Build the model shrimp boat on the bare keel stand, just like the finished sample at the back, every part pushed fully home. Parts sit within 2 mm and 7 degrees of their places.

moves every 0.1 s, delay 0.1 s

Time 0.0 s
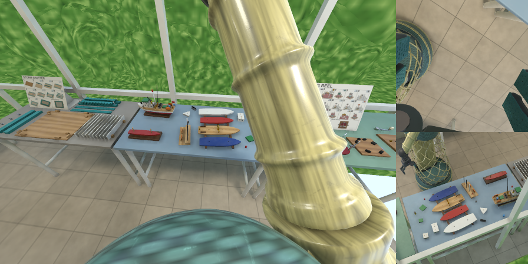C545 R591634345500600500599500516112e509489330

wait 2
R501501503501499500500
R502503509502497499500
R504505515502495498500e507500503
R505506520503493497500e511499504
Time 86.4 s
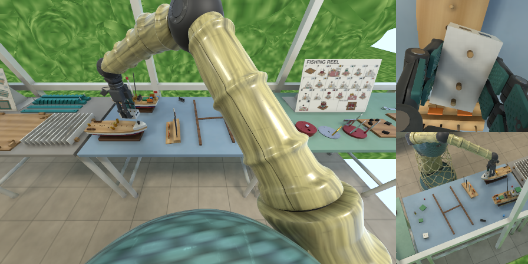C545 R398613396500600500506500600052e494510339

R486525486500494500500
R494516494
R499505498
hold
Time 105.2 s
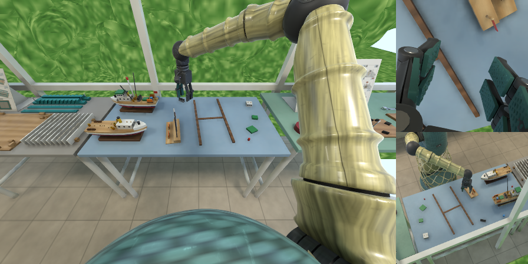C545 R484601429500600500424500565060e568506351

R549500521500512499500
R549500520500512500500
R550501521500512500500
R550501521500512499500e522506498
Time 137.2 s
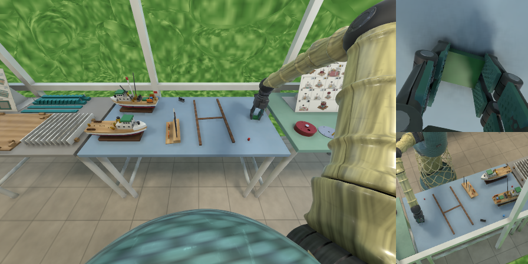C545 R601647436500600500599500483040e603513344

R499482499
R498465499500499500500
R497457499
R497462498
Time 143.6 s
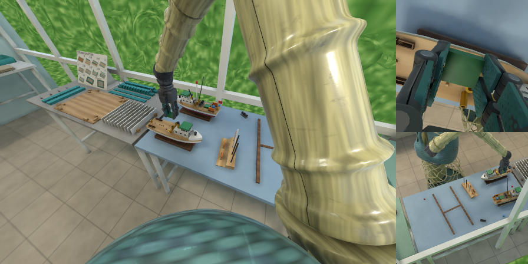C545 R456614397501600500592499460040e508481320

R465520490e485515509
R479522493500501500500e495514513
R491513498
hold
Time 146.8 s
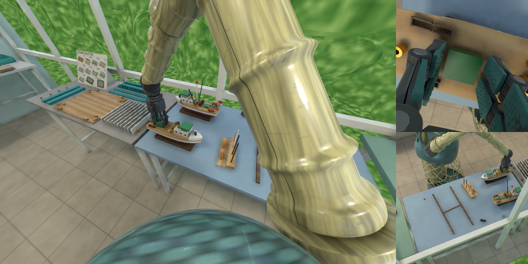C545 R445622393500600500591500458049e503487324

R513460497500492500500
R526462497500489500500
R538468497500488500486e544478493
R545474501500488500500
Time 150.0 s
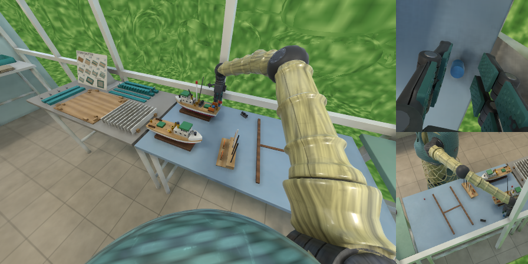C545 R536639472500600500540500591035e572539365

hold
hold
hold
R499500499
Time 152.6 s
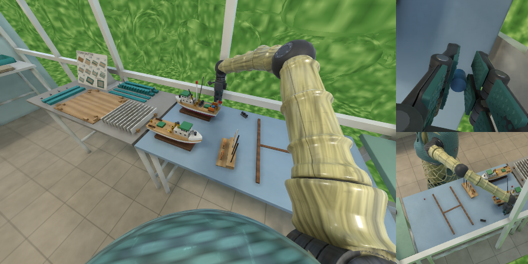C545 R536628469500600501540500592018e575531362

R496453477e512463482
R492457470e512461479
R488462464e511461477
R484468460e509464478
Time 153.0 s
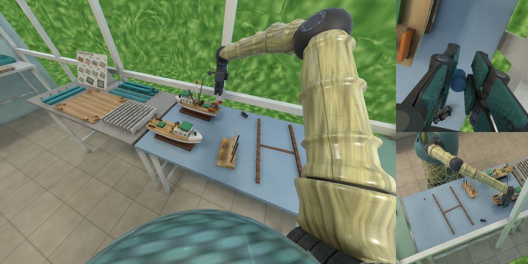C545 R533609457500600501540499592018e580513352

R479474458e506467478
R474481458e502470479
R470485458e498474482
R467488459499501500500e494476484
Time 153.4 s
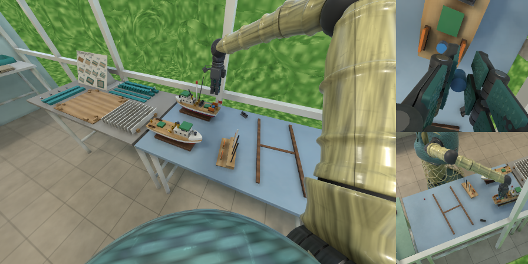C545 R524601441500600501540499592018e582502345

R464491460e490479486
R462494462e487482488
R460496464e483484490
R458497466e480486492
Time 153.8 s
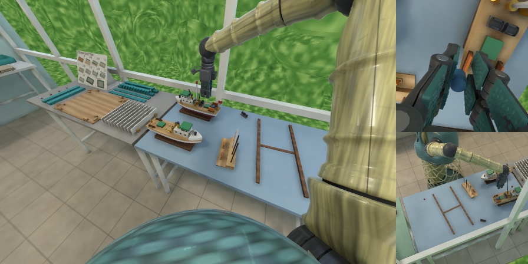C545 R506597422500600501541499591018e576490337

R456499468e477488494
R455500471e475490496
R455501473
R453503475
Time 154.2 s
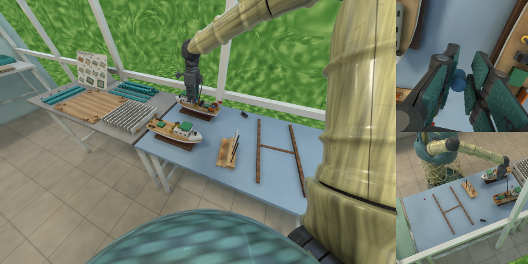C545 R486597408501600500541499591018e564485335

R451504478
R450505481500501501500e466501502
R450506484e465504503
R450509487e462506505
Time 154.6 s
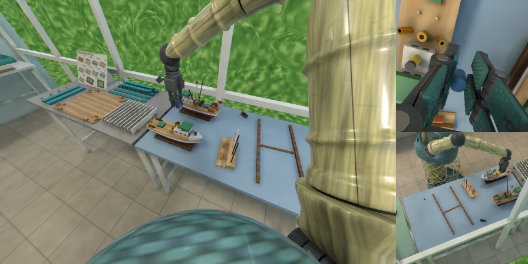C545 R467599401500600500541500591018e552484335

R449511490e460509506
R449515494e459514507
R452519499e459519509
R457525504e462523511
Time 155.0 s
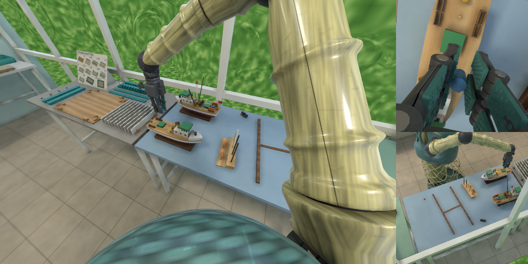C545 R442606397500600500541500591018e530491338

R463532506e465526513
R475534505e474524512
R488530504e485518509
R497518503e494510505
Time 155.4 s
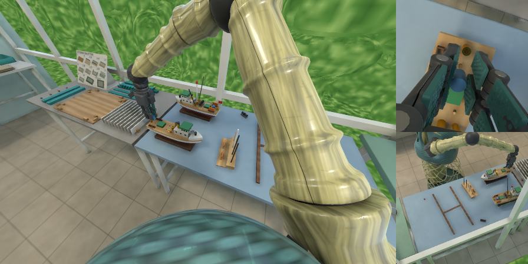C545 R430620399500600500541500591018e518501343

Re499503502
hold
hold
hold
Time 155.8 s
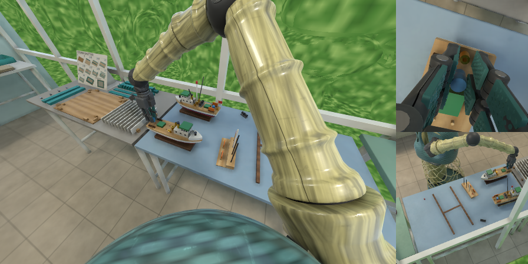C545 R430621400500600500541500591018e517502344

hold
hold
R501500500
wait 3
R502501499500501500500
R503504498
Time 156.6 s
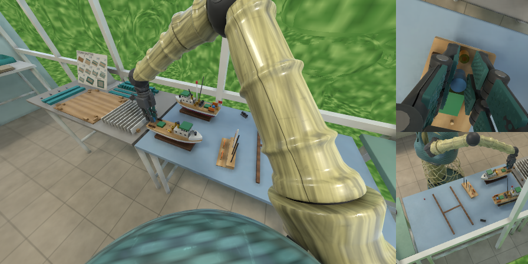C545 R431621400500600500542500591018e518502344

R503505498
R501505500
R500507500
R499508500
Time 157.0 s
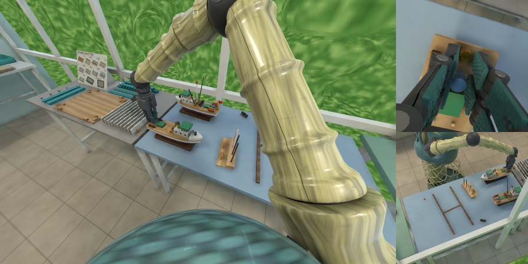C545 R432623400500600500542500591018e518502344

R500505500500500499500
R500502500
hold
hold
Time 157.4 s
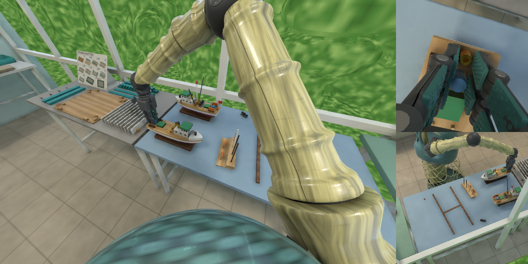C545 R431625400500600500542500591018e517503344

R500501500
R500500500500500500510
hold
hold
hold
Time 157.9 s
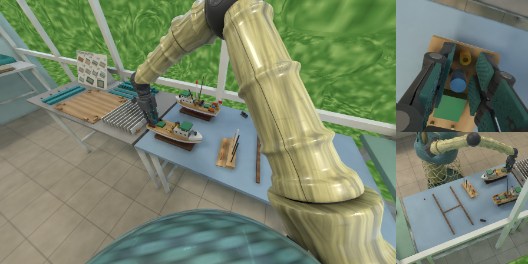C545 R432625400500600500542500591028e517503344

R499497499
R499486499
R501474500
R506464499500497500500
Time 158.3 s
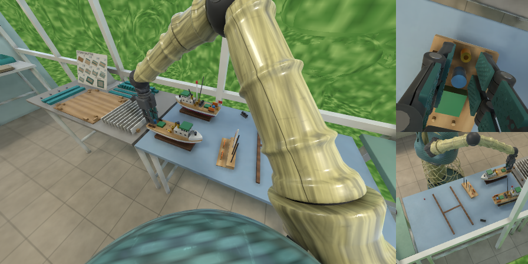C545 R432619399500600500542500591028e518500342

R514459497500495500500e524481493
R528463497500494500500e535479493
R540470497499493500538
R548478499499493500500
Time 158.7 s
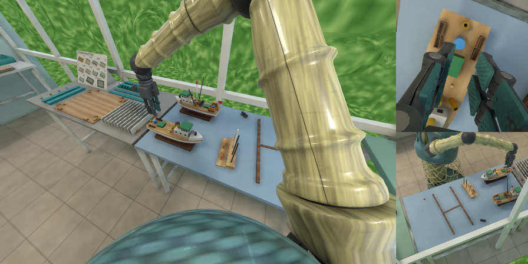C545 R443603398500600501534500594033e532491339

R552485501499493500500
R554491504500492500500
R555494506500492499500e548496498
R554496507499492499500
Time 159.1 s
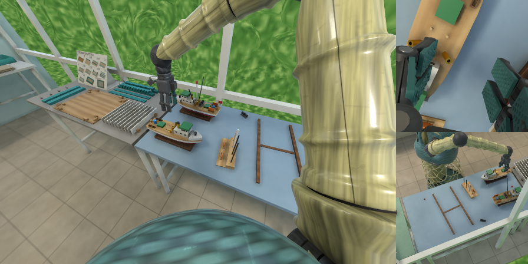C545 R466598400500600501522499597066e553486336

R554498508499492499500
R554499510500492499500
R553499510500492500500e545506497
R553501512500491500500e545509498
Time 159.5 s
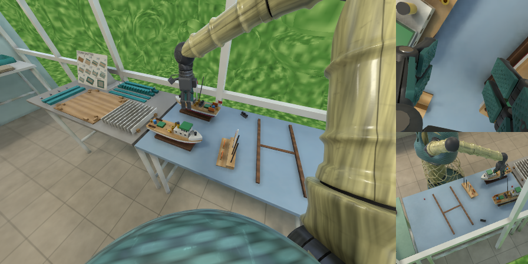C545 R490597404499600500510500600066e574487335

R553502513500491499500e542510497
R552503513500491499500
R552503514500491499500
R552503515500491499500
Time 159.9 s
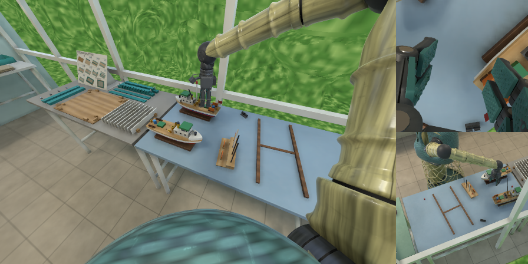C545 R511598409500600500497500600066e589491333

R552504516500492499500e536515496
R551505518500492499500
R550507518500491500500
R549508519500491500500
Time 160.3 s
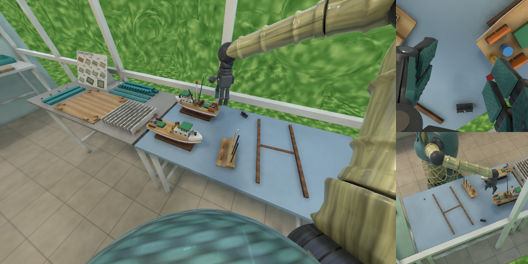C545 R537601417499600500482500598066e608499330

R549509520500492499500e526519498
R549510521500492499500e524521500
R548512522500492499500e521520501
R546515522501492499500e518521503
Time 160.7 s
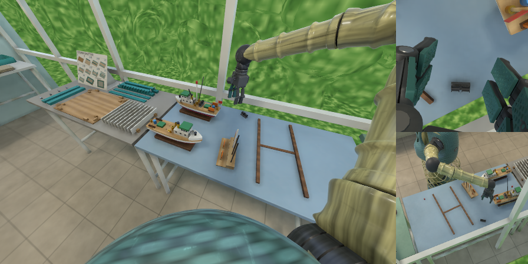C545 R559606427500600500469500595066e619508330

R543519523501492500500
R540525524500492500500
R535531524500493499500
R526540520501494499500
